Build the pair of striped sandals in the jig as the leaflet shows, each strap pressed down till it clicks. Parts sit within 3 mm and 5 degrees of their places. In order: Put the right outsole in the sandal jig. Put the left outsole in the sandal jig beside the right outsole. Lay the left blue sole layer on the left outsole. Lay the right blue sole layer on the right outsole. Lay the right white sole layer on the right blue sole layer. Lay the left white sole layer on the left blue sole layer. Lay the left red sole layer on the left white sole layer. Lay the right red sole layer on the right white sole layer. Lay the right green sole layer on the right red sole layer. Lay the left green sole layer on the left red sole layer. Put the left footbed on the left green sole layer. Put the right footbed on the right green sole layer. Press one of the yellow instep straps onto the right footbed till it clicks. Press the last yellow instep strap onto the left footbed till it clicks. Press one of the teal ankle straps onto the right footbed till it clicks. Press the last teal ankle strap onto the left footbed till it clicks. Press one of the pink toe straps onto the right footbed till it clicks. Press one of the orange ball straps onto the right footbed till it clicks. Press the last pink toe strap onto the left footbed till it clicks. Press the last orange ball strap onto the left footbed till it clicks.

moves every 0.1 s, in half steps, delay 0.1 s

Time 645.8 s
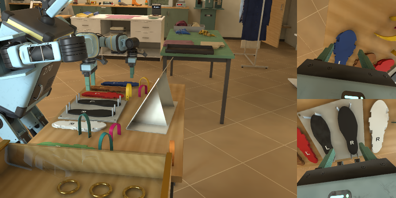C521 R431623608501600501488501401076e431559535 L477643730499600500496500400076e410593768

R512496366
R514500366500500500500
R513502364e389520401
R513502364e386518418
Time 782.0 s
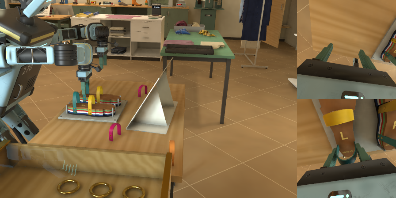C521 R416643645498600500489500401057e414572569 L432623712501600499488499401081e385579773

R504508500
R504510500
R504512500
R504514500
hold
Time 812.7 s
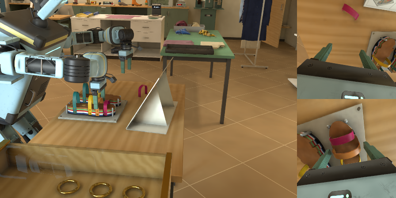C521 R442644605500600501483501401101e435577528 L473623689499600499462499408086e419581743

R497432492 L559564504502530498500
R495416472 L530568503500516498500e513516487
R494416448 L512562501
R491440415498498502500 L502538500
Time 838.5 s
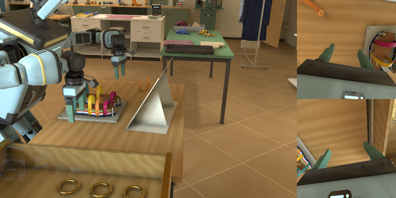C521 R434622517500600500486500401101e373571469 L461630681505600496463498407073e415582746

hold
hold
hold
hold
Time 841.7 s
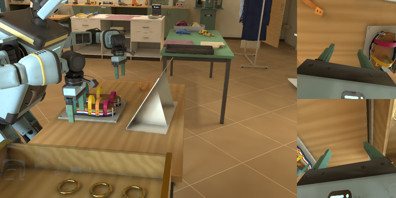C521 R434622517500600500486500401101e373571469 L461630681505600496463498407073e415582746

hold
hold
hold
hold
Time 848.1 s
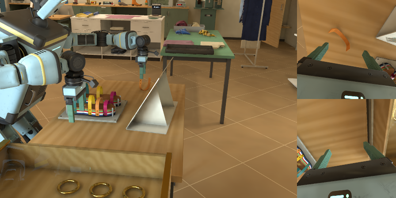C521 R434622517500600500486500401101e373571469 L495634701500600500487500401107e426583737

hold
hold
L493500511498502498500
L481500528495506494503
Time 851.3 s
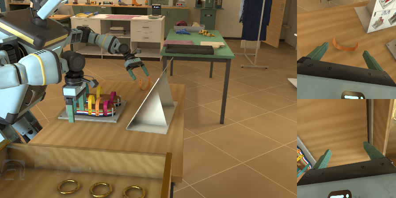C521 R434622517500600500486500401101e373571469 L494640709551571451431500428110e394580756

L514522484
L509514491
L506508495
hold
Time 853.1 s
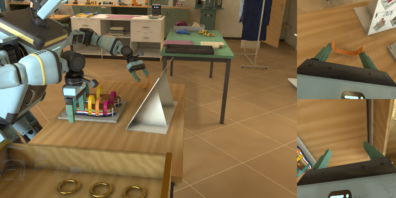C521 R434622517500600500486500401101e373571469 L497640706551570451431500428085e397582754

L498486498513506495500
L494498499533516490500
L490502497553526486500
L486504498571536484500e510490499
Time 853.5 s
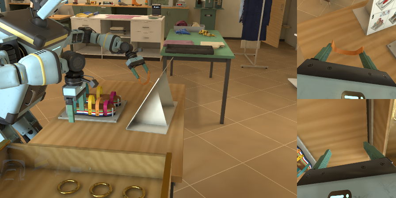C521 R434622517500600500486500401101e373571469 L496635705552574457427513433085e396580755

L484504498583542485500
L484502498587546488500
L482504498586548495500
L482502500587548503500
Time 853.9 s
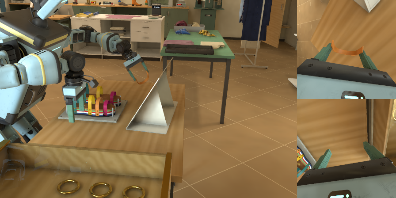C521 R434622517500600500486500401101e373571469 L493636705552584489416549478085e400579754

L482500500587546509500
L482504498588546515500
L482512498585544519500
L484538498575538522500e558518461
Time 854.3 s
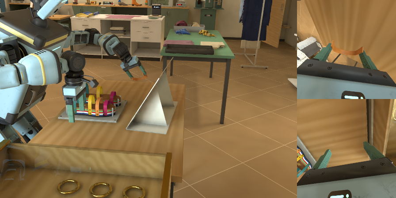C521 R434622517500600500486500401101e373571469 L489636705552582526417539541085e410582749

L486564498561528522500e552524462
L492578499538516514500e539530468
L494582499517508508500
L496558500
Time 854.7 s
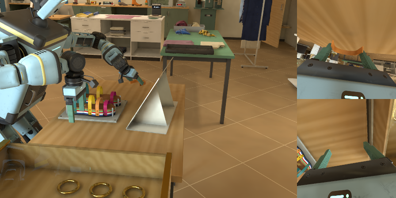C521 R434622517500600500486500401101e373571469 L486648705549571550427503568085e421587741

L498530498
L500512498500500500500
L500506500
hold
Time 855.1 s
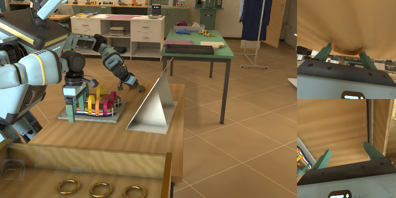C521 R434622517500600500486500401101e373571469 L486656705549571551428500569085e422591739

hold
hold
L500504500
hold
hold
L500500500500500500500
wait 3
L500500500500500500522
hold
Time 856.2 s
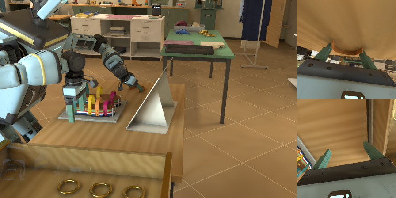C521 R434622517500600500486500401101e373571469 L486656705549570551428500569085e423591739

hold
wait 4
L500502500
L500494500498500500500
L500474500
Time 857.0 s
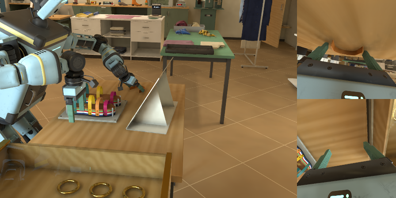C521 R434622517500600500486500401101e373571469 L486656705549570551428500569107e423591739

L500454500498498498500
L500446502494496499500
L502454504486486498500
L502476504469470493500
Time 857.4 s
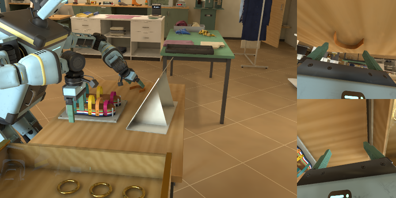C521 R434622517500600500486500401101e373571469 L486648705549572550427502568107e421588741

L505496506455454491500
L505504506447438490500
L505506506443428492500
L505506506443424496500e494494505
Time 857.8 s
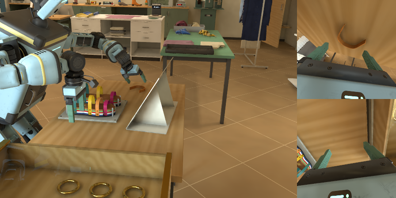C521 R434622517500600500486500401101e373571469 L487645706538583540410524536107e418586743

L505504506448422500500
L505502506452420503500
L505504506455416509500
L504502504459414512500
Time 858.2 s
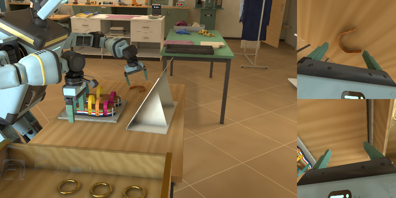C521 R434622517500600500486500401101e373571469 L488646707520596521409526468107e417586744

L504502504464416518500
L504500504468414522500e517500488
L503500506475414527500
L503500506479414532500
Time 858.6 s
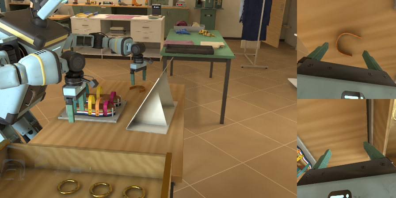C521 R434622517500600500486500401101e373571469 L489647708499600499448499415107e420587742

L504500504482416536500
L504498504486416542500
L502498504491418545500
L502498504495422549500
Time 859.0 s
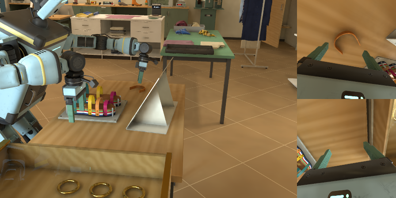C521 R434622517500600500486500401101e373571469 L490646709479595478514481403107e425589737

L505498506497430549500
L504500504501444542500
L502504502503462530500
L500508502502480516500
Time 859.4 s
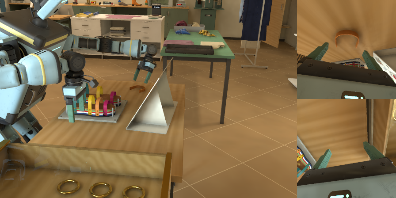C521 R434622517500600500486500401101e373571469 L491646710463584461566493425107e434592727

L498510502501494506500
hold
hold
L502500502500500500500
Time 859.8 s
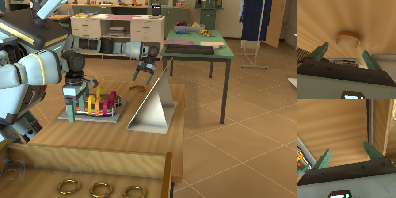C521 R434622517500600500486500401101e373571469 L490647710461582458572499431107e436593724

hold
L500502500
hold
L500500500
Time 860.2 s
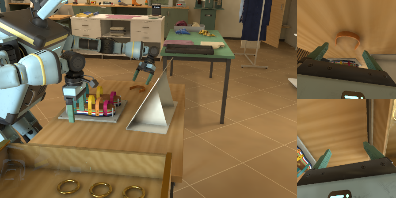C521 R434622517500600500486500401101e373571469 L491647710461582458572499431107e436593724

hold
L500500498
L498502498
L498506496
L493514493502500500500e493500509
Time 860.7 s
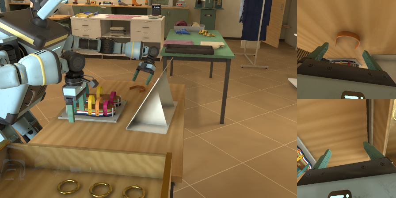C521 R434622517500600500486500401101e373571469 L490647710461582458572499431107e436593724

L489520487e488502515
L486524485
L486528483
L488526485502500498500
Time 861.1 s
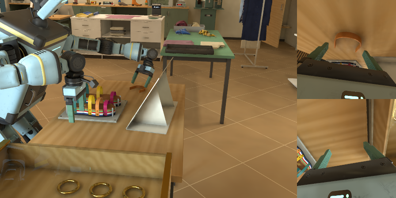C521 R434622517500600500486500401101e373571469 L488652707460582459572500431107e434594727

L491520489
L493512495
L498504498
hold
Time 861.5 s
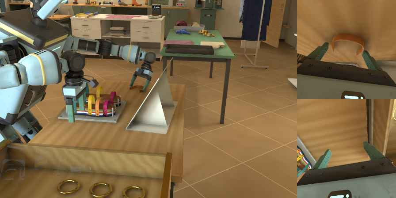C521 R434622517500600500486500401101e373571469 L486656705461583459572500431107e432596729

hold
L500500500500500500466
hold
hold
hold
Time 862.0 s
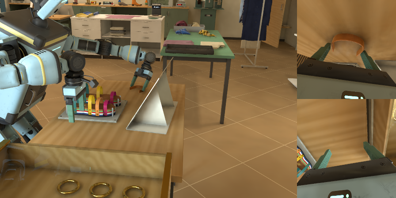C521 R434622517500600500486500401101e373571469 L486656705461583459572500431088e431596729

hold
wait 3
L500488500
L500474500
L500458500
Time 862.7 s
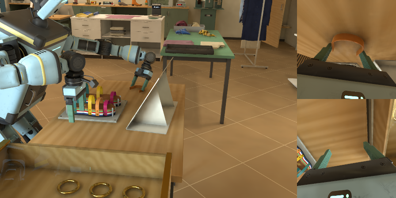C521 R434622517500600500486500401101e373571469 L486655705461583459572500431085e431596729

L500450500
L500466500500502496500
L498488504500504486500
L497500510505508471500
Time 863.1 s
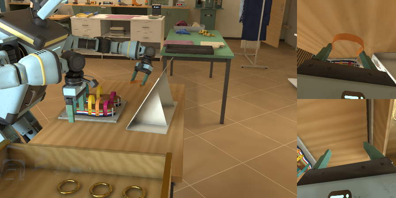C521 R434622517500600500486500401101e373571469 L486647705462583460572499431085e430592732

L496502515507512457500
L494502517510516447500
L492502519514520440500
L492500519518522440500
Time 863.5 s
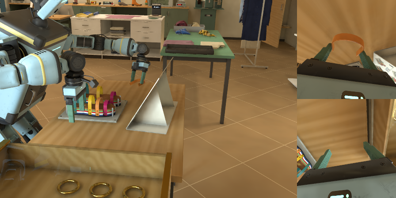C521 R434622517500600500486500401101e373571469 L485647708486593467563482424085e418590743

L494498519520522442500
L494498519522520443500
L494496519524520443500
L492494519528520443500
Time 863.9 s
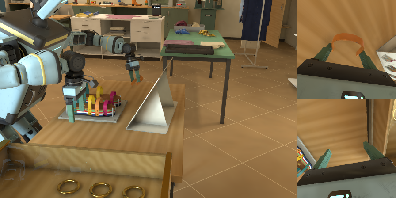C521 R434622517500600500486500401101e373571469 L483647712525595480538472412085e400583753

L492494517528518447500
L492494515527516453500
L493494513526514457500
L493494513526512461500
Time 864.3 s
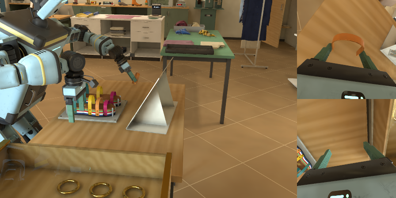C521 R434622517500600500486500401101e373571469 L482646715559581493515480403085e387576758

L493494513526510465500
L493498513525508467500
L497516508518506476500
L498534504511504487500
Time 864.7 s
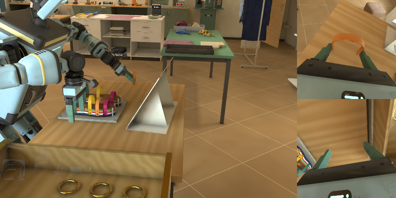C521 R434622517500600500486500401101e373571469 L480645718578562501504496400085e383574758

L500536502
L500528500502500498500
L500516502
L500508500
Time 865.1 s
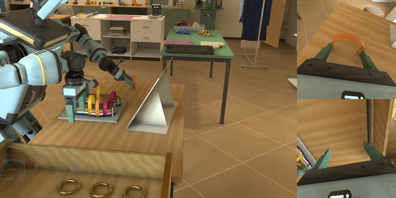C521 R434622517500600500486500401101e373571469 L480652718582557502503500400085e385577758

hold
L500502500
hold
hold
hold
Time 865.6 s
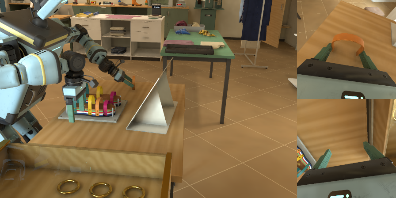C521 R434622517500600500486500401101e373571469 L480653719582557502503500400085e386578758

hold
L500502500
L500504500
L500506500
L500500500
hold
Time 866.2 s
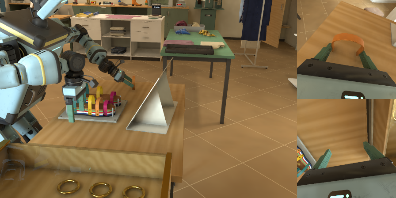C521 R434622517500600500486500401101e373571469 L480653718582557502503500400085e386578758

hold
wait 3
L502500500500500500521
hold
hold
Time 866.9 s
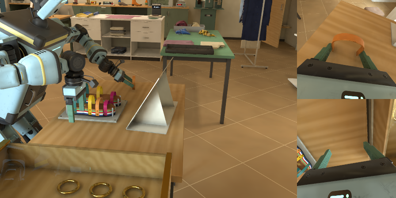C521 R434622517500600500486500401101e373571469 L480653718582557502503500400085e386578758

hold
hold
hold
hold
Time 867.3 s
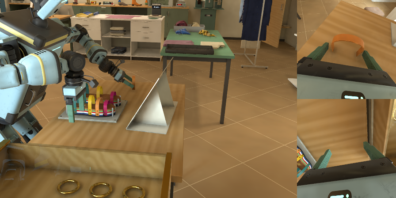C521 R434622517500600500486500401101e373571469 L480653718582557502503500400106e386578758

hold
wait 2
L498492500
L498474500
L500450500
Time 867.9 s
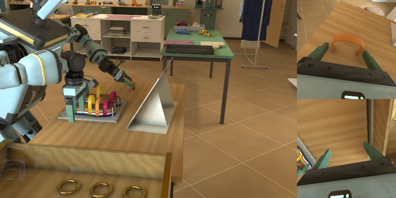C521 R434622517500600500486500401101e373571469 L480653718582557502503500400106e385577758

L500426500
L500422500500500502497
L498438500499500508500
L496464500500500516500
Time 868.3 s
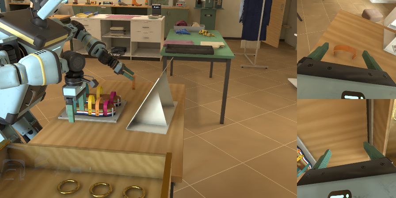C521 R434622517500600500486500401101e373571469 L479639719582558502503500400103e380571759

L492488501499500528500
L488504501498498540500
L486508500497498549500
L482510498498500553500
